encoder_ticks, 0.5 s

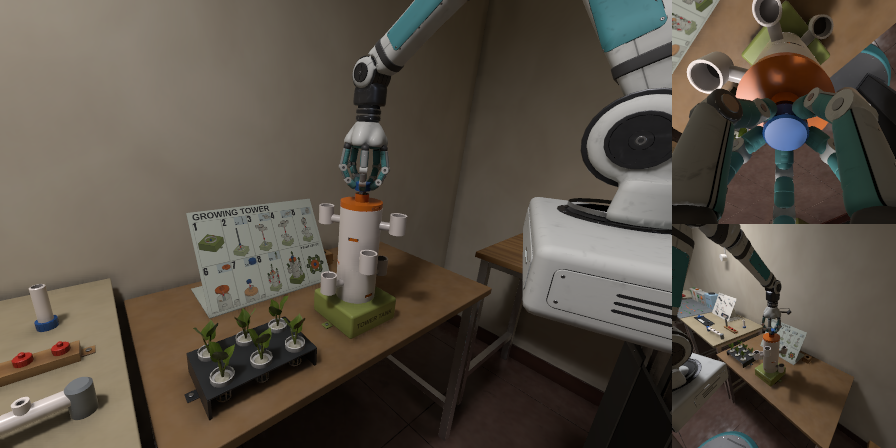R joints 17 16 110 0 53 -167, 528 -136 1125, 1 0 -100, -87 50 -1, 34, tips 0 -24 147, 24 -8 146, 16 21 146, -14 20 147, -22 -7 146. Torso joints 792. Base. Camera 199 564 1254, 47 -83 -30, -86 -51 5
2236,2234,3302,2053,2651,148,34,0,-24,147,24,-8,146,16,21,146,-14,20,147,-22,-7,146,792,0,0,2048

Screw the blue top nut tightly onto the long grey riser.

2233,2236,3302,2045,2651,511,20,1,-13,142,9,-3,139,6,9,139,-3,9,140,-10,-4,140,792,0,0,2048
